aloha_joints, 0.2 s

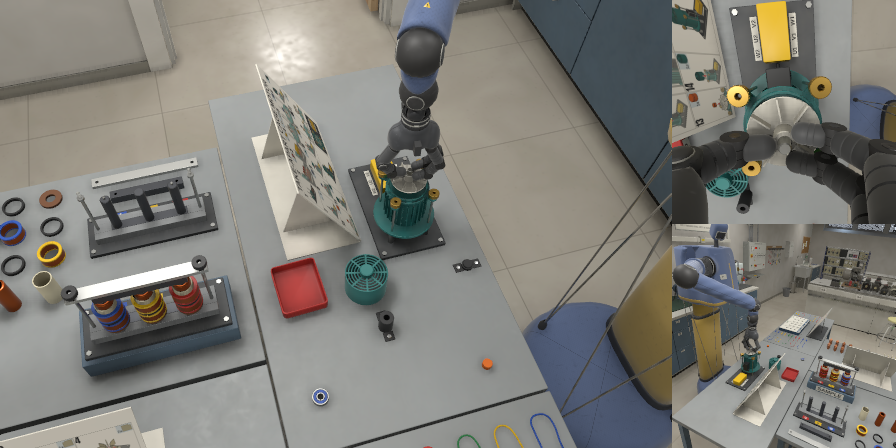R joints 102 53 -125 116 -65 -3 -20, 630 -346 210, -3 0 -100, -99 16 3, 11, tips 0 -19 158, 15 16 160, -15 13 160. Torso joints 902. Base. Camera 1033 484 1357, -15 -54 -83, -96 27 0
[1.783, 0.921, -2.188, 2.032, -1.127, -0.057, -0.357, 0.07, 0.000, -0.019, 0.158, 0.015, 0.016, 0.160, -0.015, 0.013, 0.160, 0.902, 0.000, 0.000, 0.000]

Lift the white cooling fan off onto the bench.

[1.782, 0.921, -2.188, 2.032, -1.127, -0.057, -0.357, 0.00, 0.000, -0.016, 0.157, 0.015, 0.014, 0.159, -0.015, 0.011, 0.159, 0.902, 0.000, 0.000, 0.000]
